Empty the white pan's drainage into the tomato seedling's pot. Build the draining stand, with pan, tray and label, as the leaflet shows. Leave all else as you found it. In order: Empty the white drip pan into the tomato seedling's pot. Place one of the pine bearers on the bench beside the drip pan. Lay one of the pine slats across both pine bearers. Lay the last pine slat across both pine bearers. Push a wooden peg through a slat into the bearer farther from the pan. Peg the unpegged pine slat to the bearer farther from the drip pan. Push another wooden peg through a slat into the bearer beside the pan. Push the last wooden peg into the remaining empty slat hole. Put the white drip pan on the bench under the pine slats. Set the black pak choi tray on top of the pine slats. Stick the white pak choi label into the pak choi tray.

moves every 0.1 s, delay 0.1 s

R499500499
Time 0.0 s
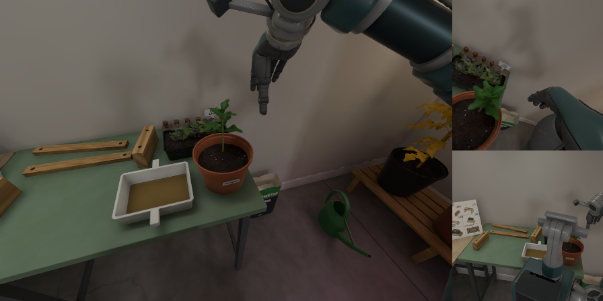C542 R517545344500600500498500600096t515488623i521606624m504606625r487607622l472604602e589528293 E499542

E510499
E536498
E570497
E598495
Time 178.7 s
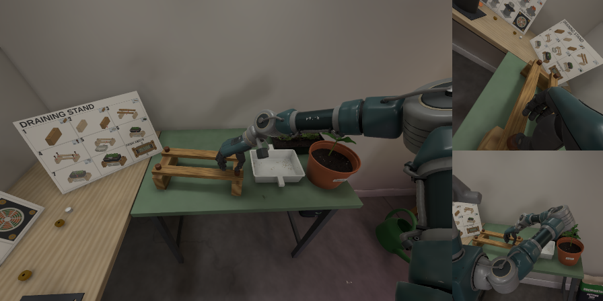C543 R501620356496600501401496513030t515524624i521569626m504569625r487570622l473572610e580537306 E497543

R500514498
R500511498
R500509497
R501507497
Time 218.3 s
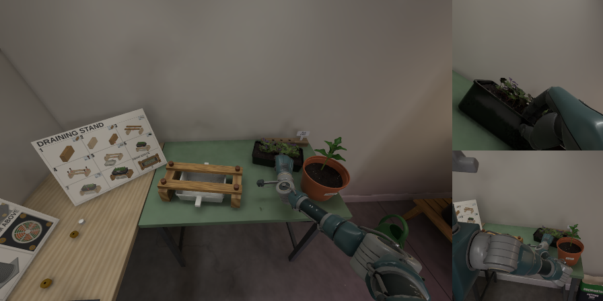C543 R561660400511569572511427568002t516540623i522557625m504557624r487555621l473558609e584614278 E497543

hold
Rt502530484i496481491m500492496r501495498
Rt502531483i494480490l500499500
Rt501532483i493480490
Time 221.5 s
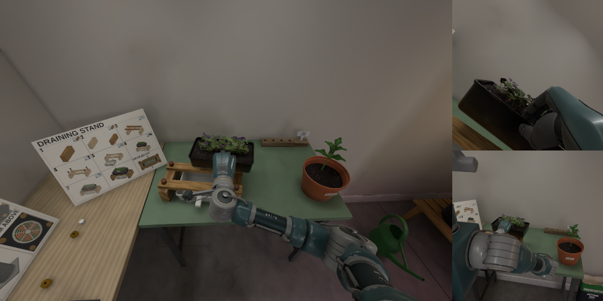C543 R490623364500569573500427569001t516540623i520557625m504555624r488554622l473554609e569619285 E497543

R459505478502497500500e470510500
R465512480e474510497
R477518487501498500500
R489519494
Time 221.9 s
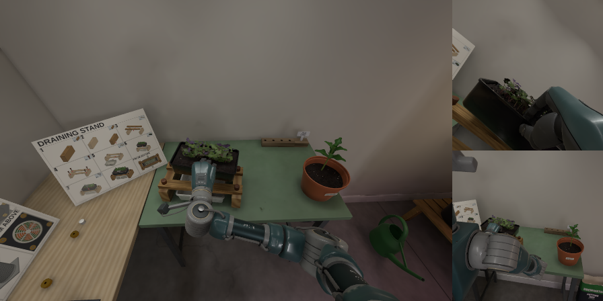C543 R474626355498568573498427568001t515540623i517557625m504555623r488553621l473553609e556623285 E497543

R497512498
R499504498
hold
hold
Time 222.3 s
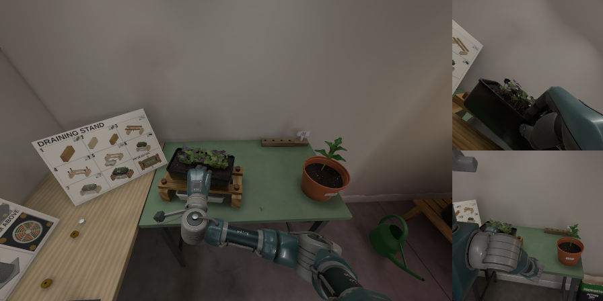C543 R471632354497569573497427568001t515540623i517557625m504555623r488553621l473553609e554625283 E497543

R500499499501499499500
R500500499500498498500
R499501499499498497500
R498502498498497497500
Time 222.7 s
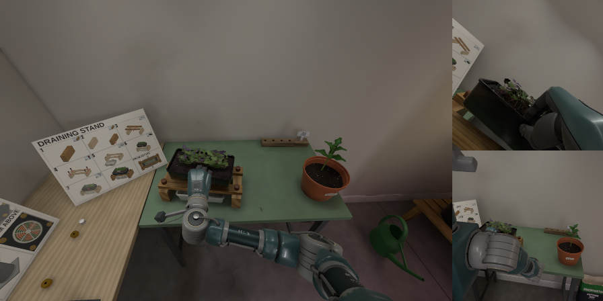C543 R471633354497569572496428569001t515540623i517557625m504555623r488553621l473553609e555625283 E497543

R498503498499497498500
R499505498499498498500
R499507498t502531484i502478489r500496498l500499500
R499508498
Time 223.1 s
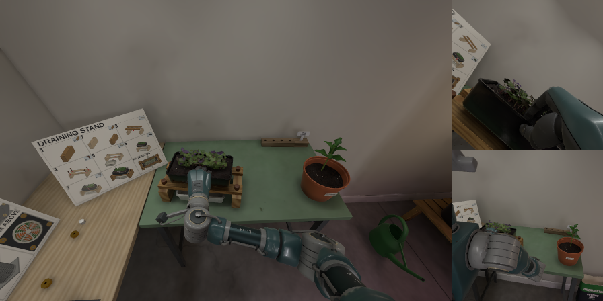C543 R471635354496572569491431571001t515540623i517556625m504555623r488553621l473553609e556624284 E497543

R499505498
Ri499480491l500501500
hold
R500499499
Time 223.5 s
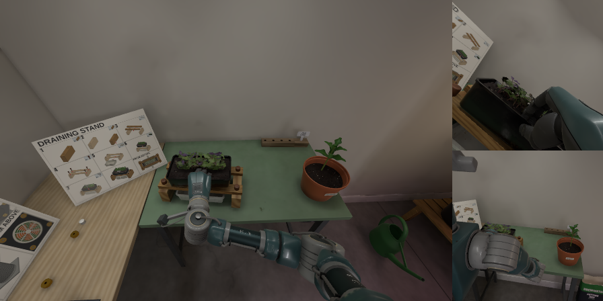C543 R471637354496572569491431572000t515540623i520555625m504555623r488554621l473553609e556625283 E497543

Rt503530485i502479490r501495497l500499500
hold
R499500500500500500500t501516494i502489496m500496498r500497499l500499500
Rt499500500i498499500m499500500r500500501l500501500
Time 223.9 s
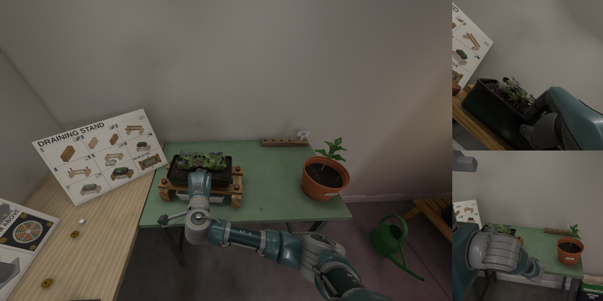C543 R471637354496572569490431572000t515540623i519556625m504555623r488554621l473553609e556625283 E497543

R499499499t499499500i497501500m500501500r500501500l500502500
Rt499499500i498501500m500502500r500502500l500503500
Rt500499499i499501499m501502499r500503499l500503500
R499499499t500498499i499502499m500503499r500503500l500504500
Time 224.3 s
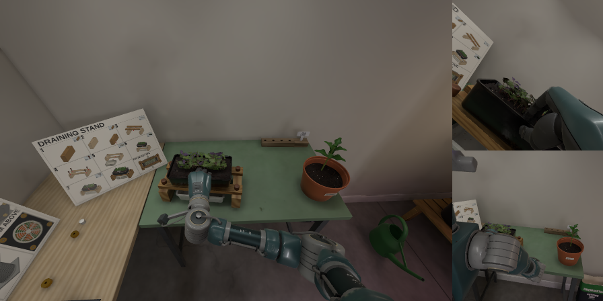C543 R471637354496572569490431572005t514537624i517558626m504557624r487555622l473554609e556625283 E497543

Rt500490500i500509499m500510501r500509500l500509500
Rt501488501i502509500r500510500l500509500
Rt501492501m500506502r500508500l500509500
Ri503502501r500504500l499507500
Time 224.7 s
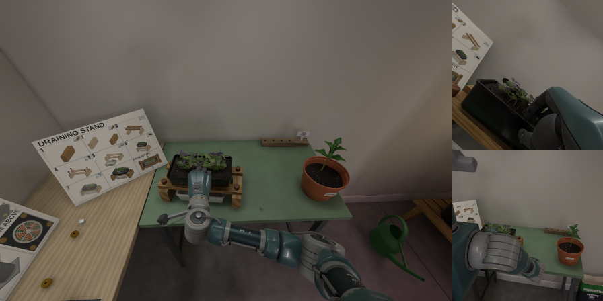C543 R471637355496572569490431572021t514529624i517565625m504565624r487564621l473563609e556625283 E497543

hold
R499495498t500501500i502499500l499502500
R499488499e502495506
R499478499
